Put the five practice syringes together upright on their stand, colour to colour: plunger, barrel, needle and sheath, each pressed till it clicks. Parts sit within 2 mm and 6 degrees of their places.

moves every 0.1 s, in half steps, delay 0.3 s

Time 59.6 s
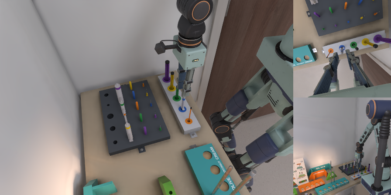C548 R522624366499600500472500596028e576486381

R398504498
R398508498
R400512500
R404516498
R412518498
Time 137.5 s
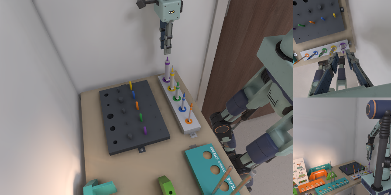C548 R508609405499600500472499596028e580486398

R427542447
R433550451
R437558453
R443564459
R453566467
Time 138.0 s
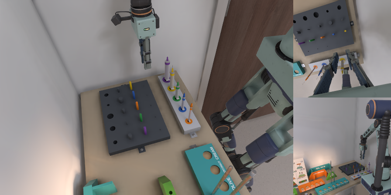C548 R489620391500600500473500596028e562498395

R470560479
R482552488
R490536494
R496522498
R500510500
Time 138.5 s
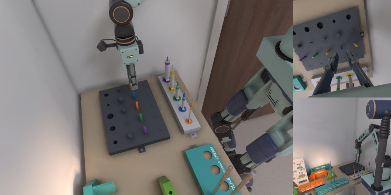C548 R479635384500600500473500596028e548511392

hold
hold
hold
R500512500
R500526500e490516508
R500534500
